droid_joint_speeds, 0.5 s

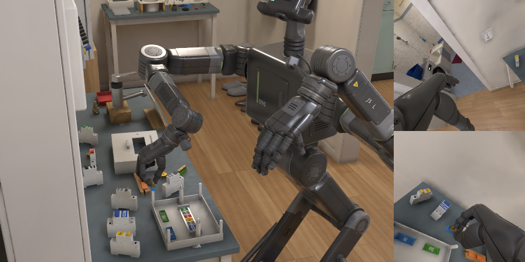R joints 96 18 -106 106 -126 91 -68, 477 -46 144, 2 -5 -100, 93 -36 4, 3, tips 14 37 124, 23 54 124, 7 56 124, -10 43 56, -22 42 51. L joints 96 75 -46 97 83 -103 19, 410 445 446, 0 0 -100, -100 0 0, 96, tips 15 12 123, 21 -106 124, 4 -106 125, -13 -107 122, -28 -104 102. Torso joints 316. Base. Camera 1054 1177 991, -46 -77 -45, -86 51 1

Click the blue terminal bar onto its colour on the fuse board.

[-0.19, -0.47, -0.10, -0.38, -0.14, -0.14, -0.04, 1.00, 0.000, 0.000, 0.000, 0.000, 0.000, 0.000, 0.000, 0.000, 0.000, 0.000, 0.000, 0.000, 0.000, 0.000, 0.000, 0.00, -0.01, 0.00, 0.01, 0.00, -0.01, 0.01, 0.00, 0.000, 0.000, 0.000, 0.000, 0.000, 0.000, 0.000, 0.000, 0.000, 0.000, 0.000, 0.000, 0.000, 0.000, 0.000, 0.000, 0.000, 0.000, 0.000]
